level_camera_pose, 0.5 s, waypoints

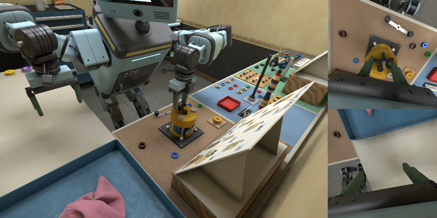R -319 367 474, 0 100 0, -75 0 -66, 110. L 94 433 608, 0 100 0, 69 0 73, 48. Base. Camera 577, 4 61 79, 100 -6 0
R420592369500600500425500434110 L524608402500600500569500573048 B500500500

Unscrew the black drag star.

L524608402500600500469500595038
